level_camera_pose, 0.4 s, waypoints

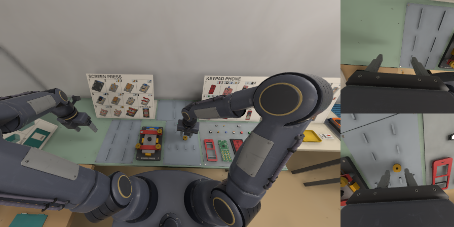R 95 613 319, 0 100 1, 98 0 -19, 41. L -441 523 304, 0 100 -1, 100 0 -4, 82. Base. Camera 665, 0 79 62, 100 0 0
R524653330500600501598500481041 L390631326500600499600500496082 B500500500

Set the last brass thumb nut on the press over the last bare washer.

R523662330
